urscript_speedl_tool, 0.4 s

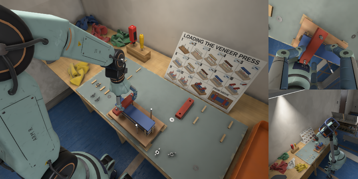R -90 585 386, 6 100 -5, 73 -8 -67, 64, tips 0 -33 147, 36 24 147, -36 24 147. Base. Camera 741, -6 79 61, 100 7 0

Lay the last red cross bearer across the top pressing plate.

speedl(in_tool([0.106, 0.113, -0.053, 0.03, 0.00, 0.00]), a=5)
rq_move(154)
set_thumb([0.000, 0.000, 0.000])
set_index([-0.015, -0.012, 0.000])
set_middle([0.017, -0.014, 0.000])
set_base([0.000, 0.000, 0.000])
